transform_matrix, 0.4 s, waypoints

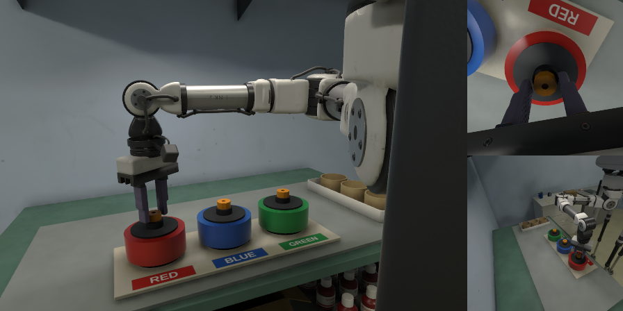R 658 163 914, 1 0 -100, -49 87 0, 36. Base. Camera 87 255 1140, 88 -42 -21, -44 -90 -4
matrix: -0.872 -0.489 0.010 0.658 -0.489 0.872 0.001 0.163 -0.009 -0.004 -1.000 0.914; gripper: 0.036
base: 0.000 0.000 0.000

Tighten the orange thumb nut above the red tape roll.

matrix: -0.140 -0.990 0.009 0.658 -0.990 0.140 0.003 0.163 -0.004 -0.008 -1.000 0.914
